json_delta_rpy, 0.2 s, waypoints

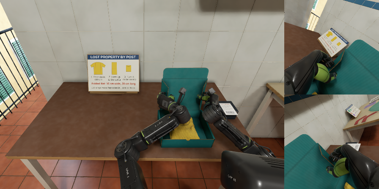R 661 -108 1033, 89 33 -33, 34 -94 -1, 24, tips 15 28 125, 21 67 126, 4 66 125, -12 66 122, -28 68 110. L 662 89 1032, 88 -34 -34, -36 -93 -1, 24, tips 15 -27 124, 20 -67 125, 4 -65 125, -13 -66 122, -28 -68 109. Base. Camera -57 230 1572, 80 1 -60, 0 -100 -1

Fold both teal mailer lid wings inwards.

{"right": {"position": {"x": 0.1, "y": 1.9, "z": -0.1}, "rotation": {"roll": -0.1, "pitch": 0.0, "yaw": 0.3}, "grip": 0.22, "thumb": {"thumb_x": 0.1, "thumb_y": -0.3, "thumb_z": 0.0}, "index": {"index_x": -1.0, "index_y": -7.1, "index_z": -2.0}, "middle": {"middle_x": 0.0, "middle_y": 0.7, "middle_z": 0.0}, "ring": {"ring_x": 0.0, "ring_y": 0.1, "ring_z": 0.0}, "little": {"little_x": 0.0, "little_y": 0.2, "little_z": 0.0}}, "left": {"position": {"x": 0.0, "y": -2.2, "z": -0.2}, "rotation": {"roll": 0.0, "pitch": 0.0, "yaw": -0.4}, "grip": 0.22, "thumb": {"thumb_x": 0.2, "thumb_y": -0.4, "thumb_z": 0.2}, "index": {"index_x": 0.0, "index_y": 6.6, "index_z": -1.1}, "middle": {"middle_x": -0.7, "middle_y": -0.6, "middle_z": 0.3}, "ring": {"ring_x": 0.0, "ring_y": 0.5, "ring_z": 0.0}, "little": {"little_x": 0.1, "little_y": 0.3, "little_z": 0.0}}}
